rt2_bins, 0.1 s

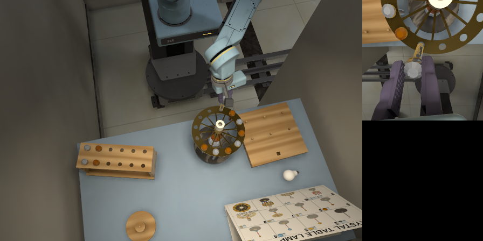R 630 57 1081, 30 4 -95, 17 -99 1, 21. Base. Camera 996 -148 1947, -35 6 -94, 21 98 -2

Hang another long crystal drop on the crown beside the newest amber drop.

0 128 128 115 128 127 128 255 128 128 128
